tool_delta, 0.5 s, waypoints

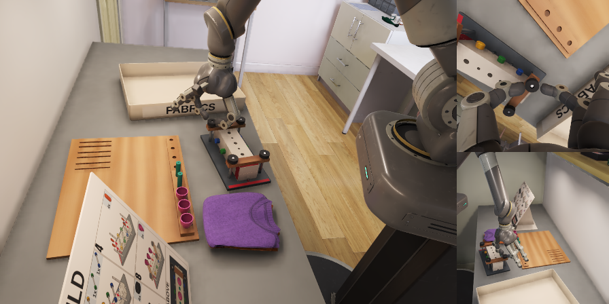R 20 503 761, 0 100 0, -82 0 57, 27, tips 0 -26 158, 30 118 162, 0 24 161, -30 119 162. Camera 588, 9 62 78, 99 -14 0

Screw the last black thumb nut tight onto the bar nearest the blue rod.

R501499500500500379499t500500500i500506496m500500500r500505495
